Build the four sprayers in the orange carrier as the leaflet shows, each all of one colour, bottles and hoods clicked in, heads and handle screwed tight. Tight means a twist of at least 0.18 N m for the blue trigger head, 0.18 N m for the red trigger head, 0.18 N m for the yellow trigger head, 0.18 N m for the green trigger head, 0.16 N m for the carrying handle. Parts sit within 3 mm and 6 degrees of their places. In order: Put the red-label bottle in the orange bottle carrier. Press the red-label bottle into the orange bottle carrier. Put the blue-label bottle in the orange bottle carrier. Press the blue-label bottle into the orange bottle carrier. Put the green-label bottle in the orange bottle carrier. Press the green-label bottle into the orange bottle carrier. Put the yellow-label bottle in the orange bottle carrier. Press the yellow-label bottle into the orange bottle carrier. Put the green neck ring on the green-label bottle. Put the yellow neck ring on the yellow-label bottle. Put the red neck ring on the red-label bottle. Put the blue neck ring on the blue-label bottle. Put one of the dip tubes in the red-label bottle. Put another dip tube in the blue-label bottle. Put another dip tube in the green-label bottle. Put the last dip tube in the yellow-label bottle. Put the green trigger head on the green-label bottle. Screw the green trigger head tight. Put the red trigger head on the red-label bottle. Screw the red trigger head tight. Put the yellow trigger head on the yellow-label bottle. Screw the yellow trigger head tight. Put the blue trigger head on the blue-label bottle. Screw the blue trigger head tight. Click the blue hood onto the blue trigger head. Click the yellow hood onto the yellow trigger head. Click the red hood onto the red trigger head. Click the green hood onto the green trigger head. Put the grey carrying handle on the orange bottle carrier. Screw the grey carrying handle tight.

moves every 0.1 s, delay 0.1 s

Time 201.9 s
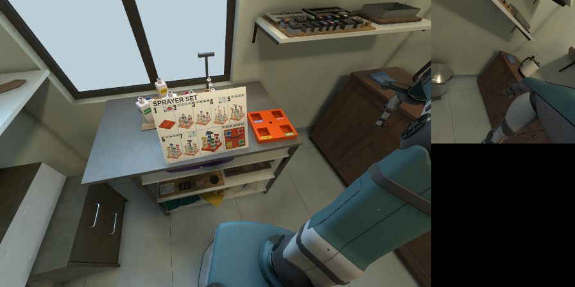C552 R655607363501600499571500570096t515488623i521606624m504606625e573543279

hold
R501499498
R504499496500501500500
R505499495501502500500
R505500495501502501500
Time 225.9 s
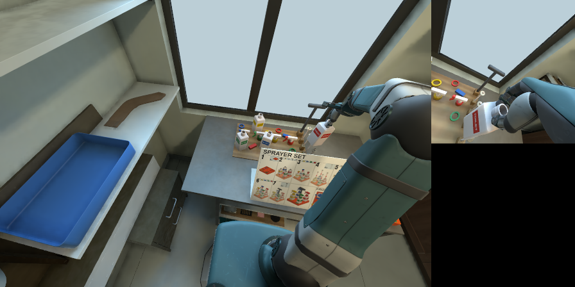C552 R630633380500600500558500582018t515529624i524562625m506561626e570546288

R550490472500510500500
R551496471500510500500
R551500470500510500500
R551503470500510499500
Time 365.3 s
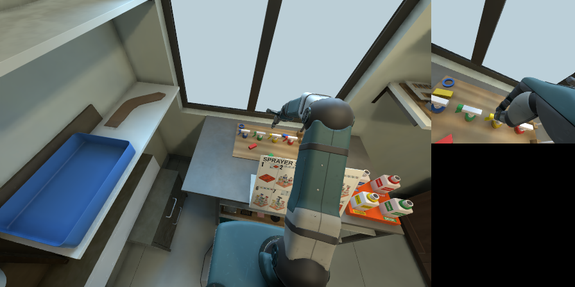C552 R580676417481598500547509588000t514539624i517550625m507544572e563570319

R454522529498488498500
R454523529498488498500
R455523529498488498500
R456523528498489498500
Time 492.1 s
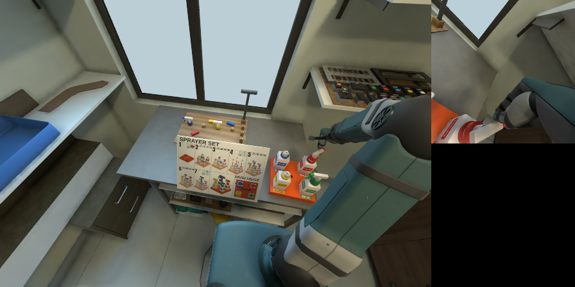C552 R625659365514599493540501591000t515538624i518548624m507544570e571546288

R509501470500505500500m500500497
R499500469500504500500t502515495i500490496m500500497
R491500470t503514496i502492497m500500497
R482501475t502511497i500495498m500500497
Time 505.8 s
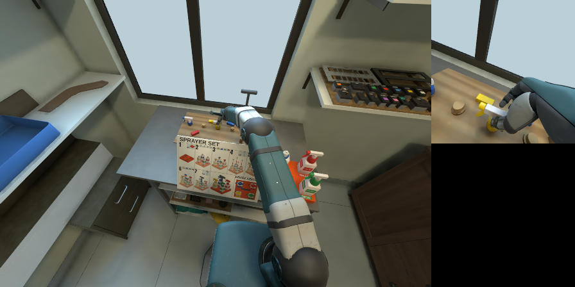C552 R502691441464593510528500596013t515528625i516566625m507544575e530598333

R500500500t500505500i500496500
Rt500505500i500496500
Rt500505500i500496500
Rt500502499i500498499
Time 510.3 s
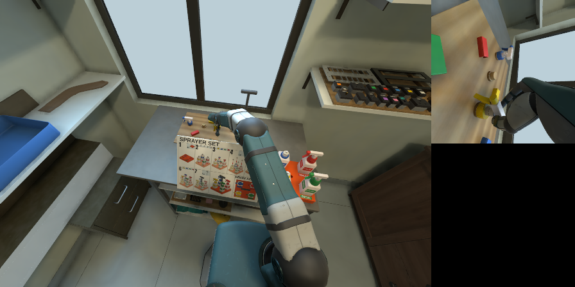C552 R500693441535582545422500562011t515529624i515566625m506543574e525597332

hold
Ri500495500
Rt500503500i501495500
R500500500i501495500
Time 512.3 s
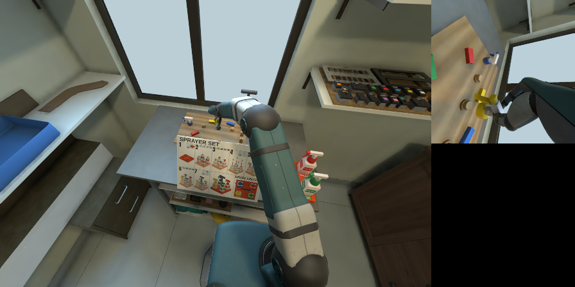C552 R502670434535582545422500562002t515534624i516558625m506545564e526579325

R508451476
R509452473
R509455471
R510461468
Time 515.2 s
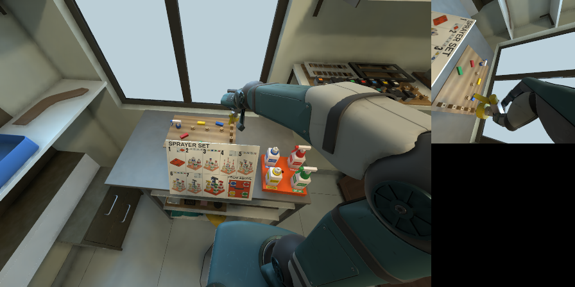C552 R518614379536582544422500563002t515534624i516558625m506545564e543534261

R501500499 B489501430
B489501426
B488501422
B487501419
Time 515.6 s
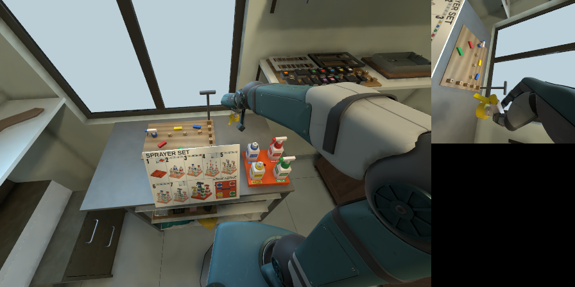C552 R518614379536582544422500563002t515534624i516558625m506545564e543534261

B487501417
B487501417
R501500501 B487501417
B487501419
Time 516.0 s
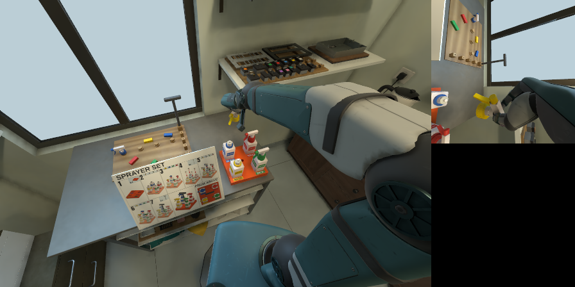C552 R518614379536582544422500563002t515534624i516558625m506545564e543534261

B488501422
B489501426
R500500500 B490501431
B490501438
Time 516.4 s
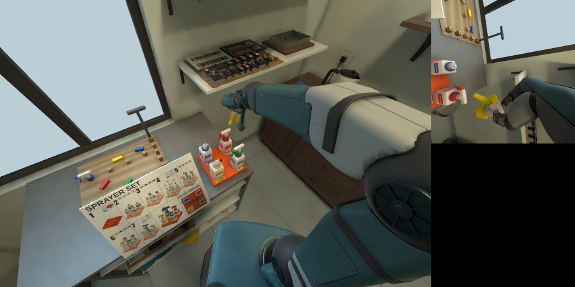C552 R518614379536582544422500563002t515534624i516558625m506545564e543534261

B491501447
B493501455
R499500500 B495500463
B496500472
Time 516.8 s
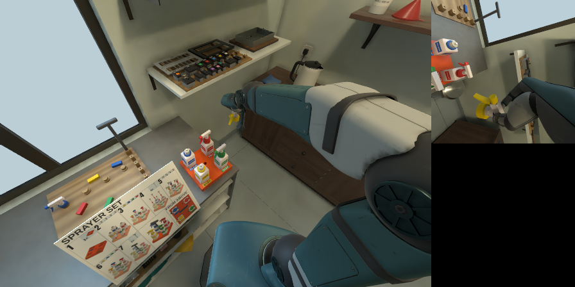C552 R518614379536582544422500563002t515534624i516558625m506545564e543534261

B497500482
R499499499 B498500492
B491500498
B477500501
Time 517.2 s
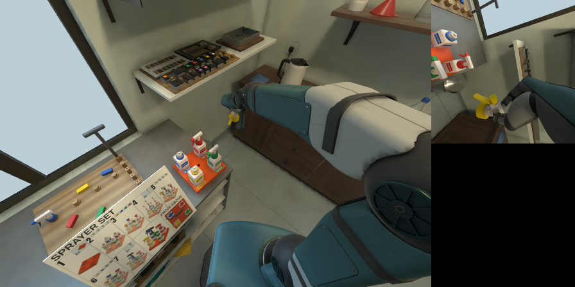C552 R517614379536582544422500563002t515534624i516558625m506545564e543534261

B462500501
B453500502
B451500501
B458500501
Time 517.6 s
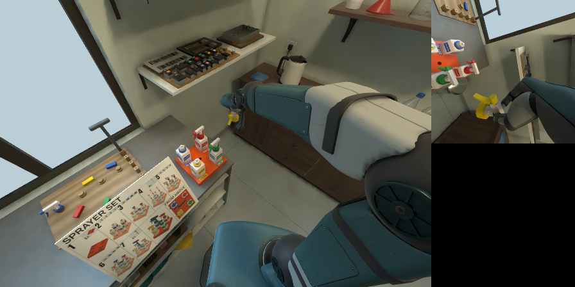C552 R517613379536582544422500563002t515534624i516558625m506545564e543534261

B472500501
hold
B499500506
B501500514
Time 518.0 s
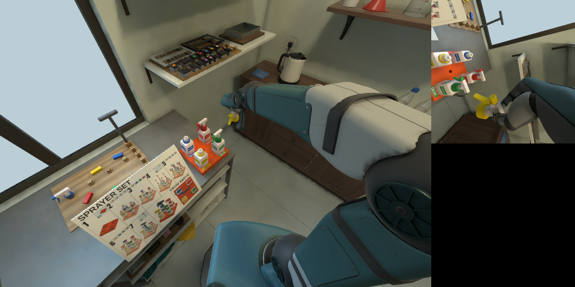C552 R517613379536582545422500563002t515534624i516558625m506545564e543534262

R500500500 B500500526
R499499498 B500500536
R499500500 B500500545
R499500501500500500500t502515495i502488496m500500499 B500500553
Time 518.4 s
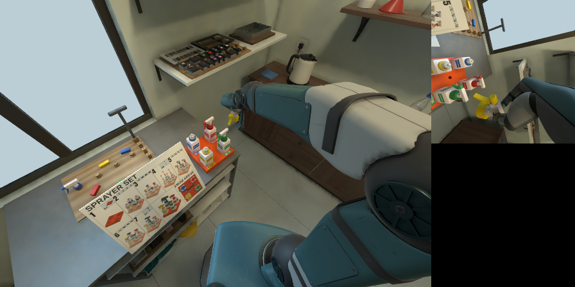C552 R517614379536582544422500563002t515534624i516558625m506545564e543534261

B500500561
B500500567
R500500500 B500500573
B500500577
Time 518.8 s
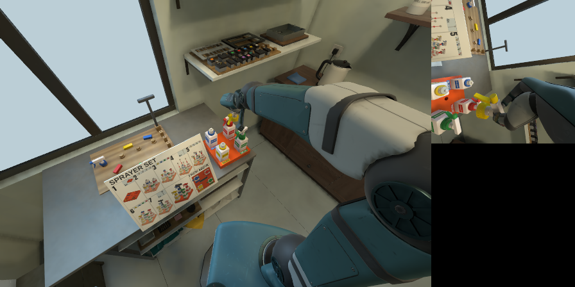C552 R517614379536582544422500563002t516535624i516559625m506545563e543534261

B500500581
R499500499 B500500583
B500500584
B500500582
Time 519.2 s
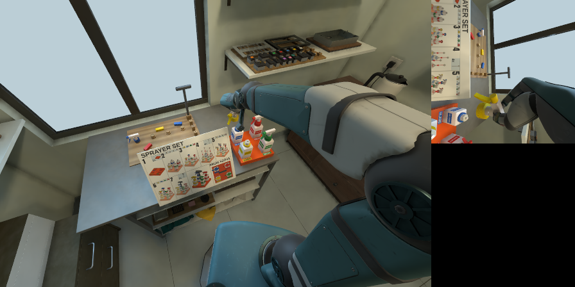C552 R517614379536582544422500563002t516535624i516559625m506545563e543534261

B500500581
R500500500 B500500578
B500500574
B500500568
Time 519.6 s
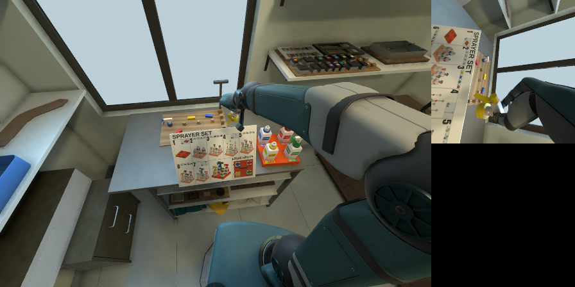C552 R517614379536582544422500563002t516535624i516559625m506545563e543534261

B500500562
B500500555
R501500500 B500500546
B500500537
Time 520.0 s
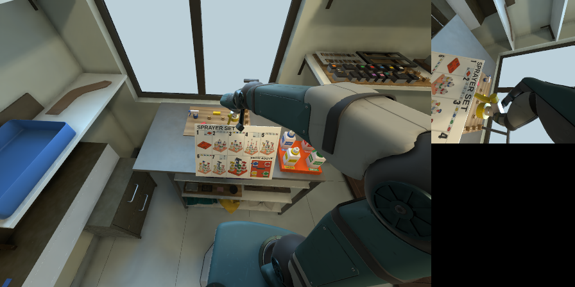C552 R517614379536582544422500563002t516535624i516559625m506545563e543534261

B500500528
B500500518
B500500508
R501500500
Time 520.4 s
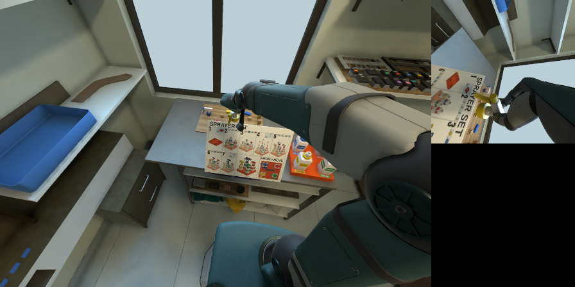C552 R517614379536582544422500563002t516535624i516559625m506545563e543534261

hold
hold
hold
hold
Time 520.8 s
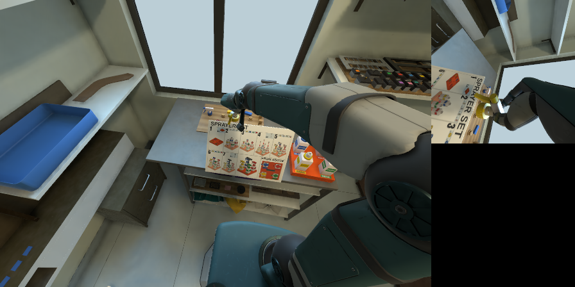C552 R517614379536582544422500563002t516535624i516559625m506545563e543534261

R511503498500502500500
R524507496500505500500
R538511494500508500500
R546514493500510500500
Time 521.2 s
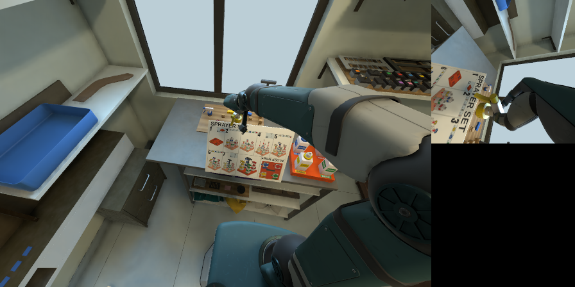C552 R522615378537582543424500565002t516535624i516559625m506545563e544534260

R552514493500512500500
R554513493500512500500
R556511492500512499500
R556510492500513499500
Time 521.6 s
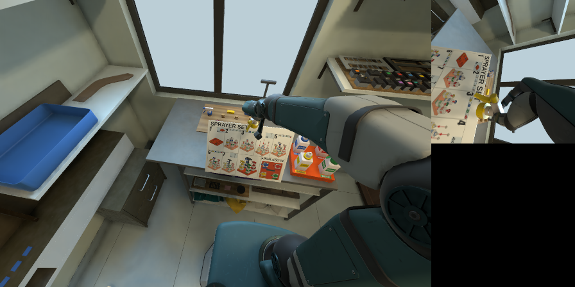C552 R542621375543582537435500576002t516535624i516559625m506545563e545534258

R550507493500512500500
R542504494500510500500
R531501496500507499500
R522500497500504499500
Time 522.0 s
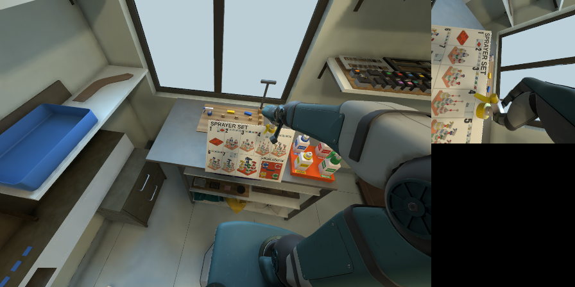C552 R561624371548583529449499586002t516535624i516559625m506545563e546534257

R522501497500505499500
R528503496500506500500
R539508495500509500500
R548513493500511500500
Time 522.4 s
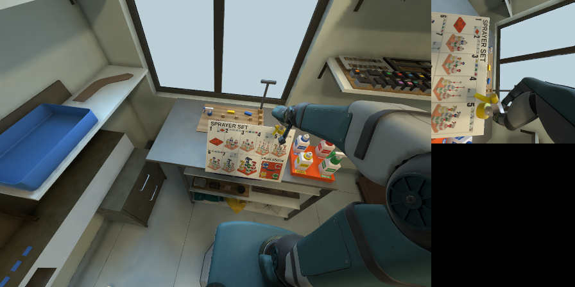C552 R571625370551582526455500590002t516535624i516559625m506545563e546534258

R552519492500512500500
R551523492500511500500
R550528492500511499500
R548531493500510499500
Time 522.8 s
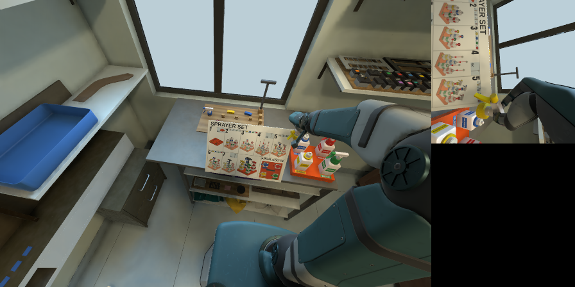C552 R591632367554582517471500596002t516535624i516559625m506545563e549535264

R546533493500510500500
R542533493500509500500
R532528494500506499500
R520522496500504499500
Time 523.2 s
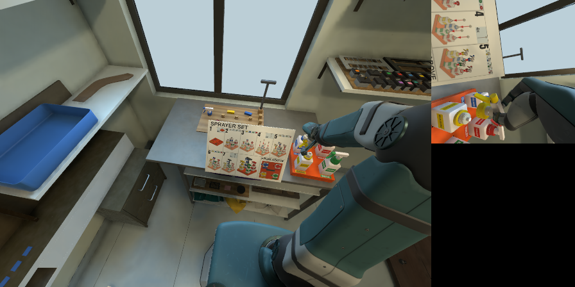C552 R609646364556583509485500599002t516535624i516559625m506545563e558538276

R510513498t501514495i503486495
hold
R501500499
hold
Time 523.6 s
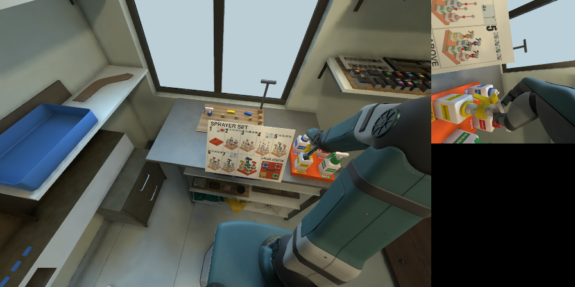C552 R614652363556582507488500599002t516535624i517559625m506545563e562541281

R501501500
R503506503497501503500
R504511506495502505500
R504513506495502505500
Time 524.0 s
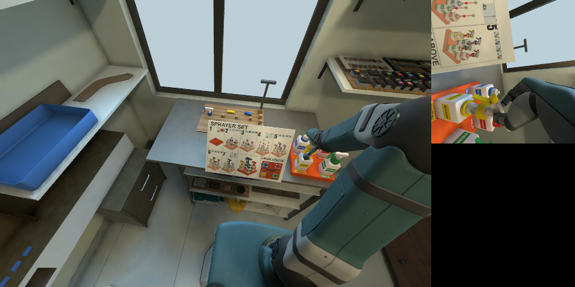C552 R615653363555583505489501599002t515536624i517559625m506545563e562541282

R502512504497501503500
R500507500
R498503497501500500500
R497502495505500497500
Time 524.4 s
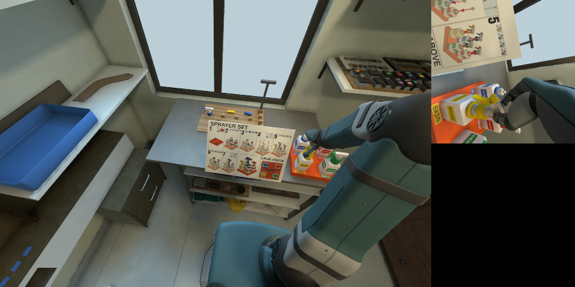C552 R616658365551586500490506599002t515536624i517559625m506545563e565543285

R497502494509500495500
R497503495508500495500
R498504497505500497500
hold
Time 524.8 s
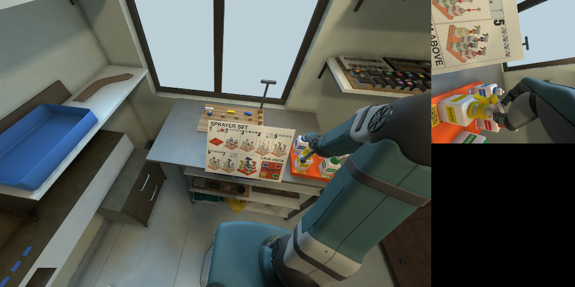C552 R615658363556583508491497600002t515536624i517559625m506545563e564543285

R500502499501500499500t503514496i501486495
hold
hold
Rt502510496i501489496
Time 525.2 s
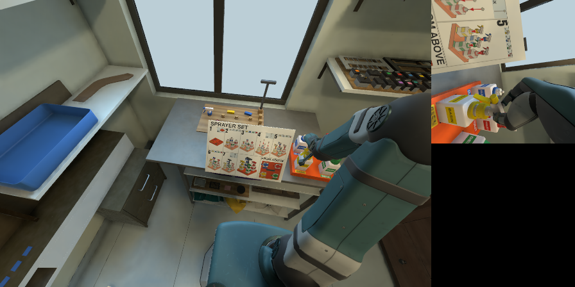C552 R614659363557581510490495599002t515535624i516559625m506545563e565543286

Rt501503499i501496499
Rt500499500i500501500
Rt500497500i500503500
Rt500495500i500505500
Rt500494500i499505500m500499505
Rm500499504
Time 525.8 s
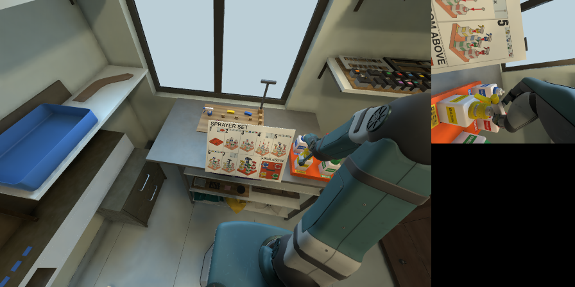C552 R614659362557581510490495599009t515531624i516563626m506545563e565543286

Rm500499508
hold
Rm500501504
Rm500500502
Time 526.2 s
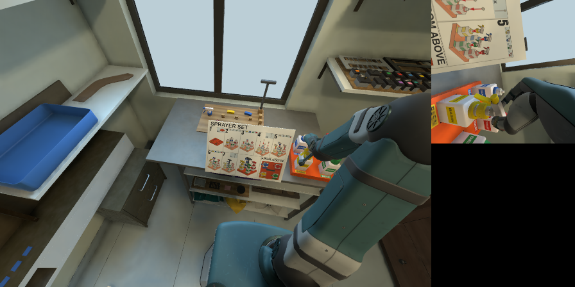C552 R614659362557581510490495599012t515528624i515566626m506543571e565543286

Rm500500502
hold
R500498500m500500502
R500490500
R500482500500501501500t500504501i500494500
R500483499500502503500
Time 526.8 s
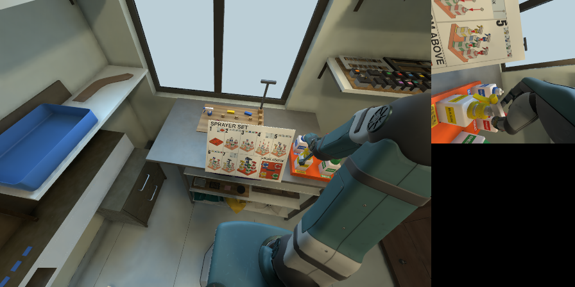C552 R614658362557581510490495599013t515528624i515566626m507543574e564543284

R500489497500504505500t500504500i500494500
R500494495500507509500t500506500i501494500
R499497493500510512500i501494500
R499498492501511512500t500505500i501493500
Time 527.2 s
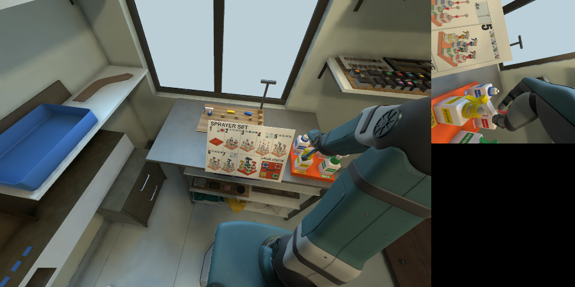C552 R614653361551586506497494600004t515533625i516559626m507543574e562540280

R499499492501512512500t500506500i501494500
R500500492500512512500t500505500
R500500493500512512500t500506499i500497499
R499499493500512512500i501494498m500500499
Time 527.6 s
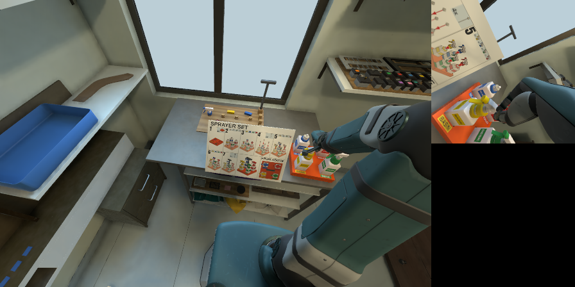C552 R613653358536593500515494599000t515539625i517552626m507543574e561539278

R499499492500512512500m500500497
R500500492500511510500t501504498
R500501494500509508500m500500497
R500505497500506505500m500500497
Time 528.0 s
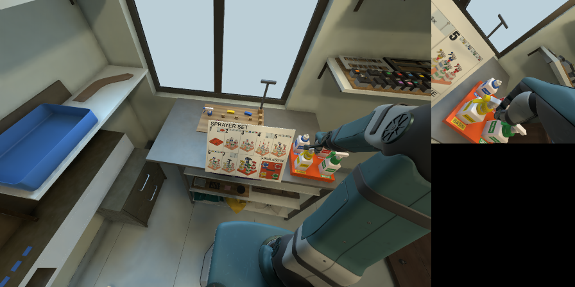C552 R612653354520598495532498595000t515540625i517551625m507543572e561539276

R499510499
R499514500m500500498
R498513501500499500500
R499508500t500504499i500496499
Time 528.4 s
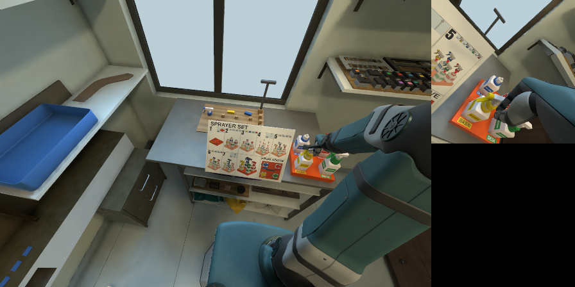C552 R611656354515599494537500593000t515540624i517551625m507543569e562540278

hold
Rt500503499
R500500500
R499500501
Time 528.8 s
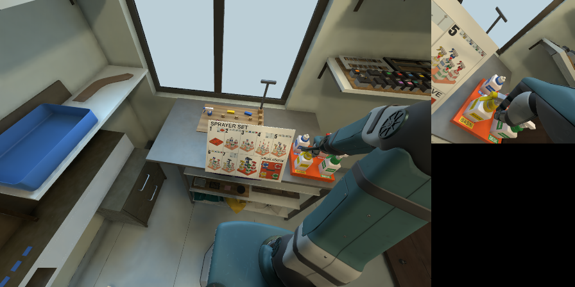C552 R611658354515599494537500593000t515539624i517551625m507543568e563540279

R496501502500499500500i501497499
R492501504500498500500
R489501509500497500500
R487500514500496500500i500499500
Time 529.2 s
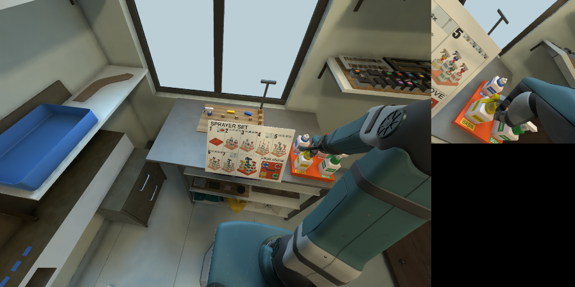C552 R609659355515599495535500594000t515538624i517549625m507543568e563540280

R488500521500495500500m500500501
R491500527500495500500
R499501530
R508501529
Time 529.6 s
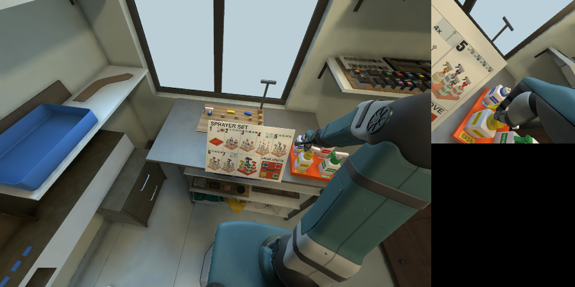C552 R605659364516599495529500596000t515539624i517550625m507543569e563542284

R517500524500501500500m500500499
R524500518500502500500
R529500509500504500500
R531501500501506500500
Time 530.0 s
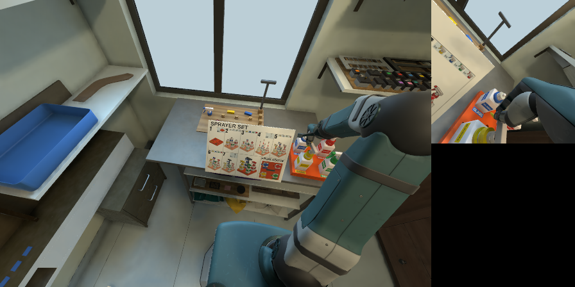C552 R613659373515599494531501595000t515539624i517551625m507543568e567546290

R529500489501506500500t501507498i501495498
R525500481500506499500t501512496i502489496m500501499
R519500474500506499500t501516494i502484493m500501498
R511501470500505500500t501516494i502484493m500500497
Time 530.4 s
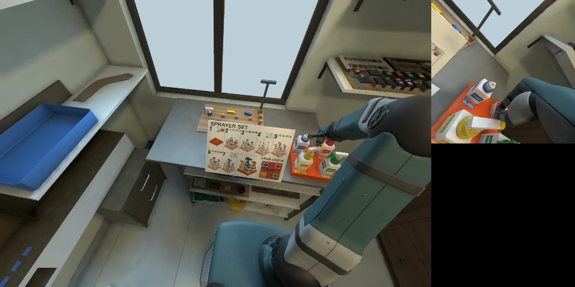C552 R624659368515599494539500592000t515541624i518551626m507544568e571547290

R500501468500504500500m500500497
R491500470m500500497
R482500475500500500500m500501498
R476501482499498500500t502506497i500493497m500500497
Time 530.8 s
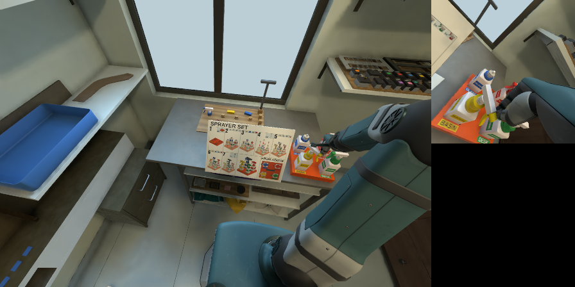C552 R623659356515599494543499590000t514542623i519550625m507544564e569544284

R472501491499496500500t501501499i499498499m500501499
R470501499500494500500i500498499m500500502
R471500509500493500500t501507498i501492497m500500504
R474501518500493500500t502513496i502486495m500499502
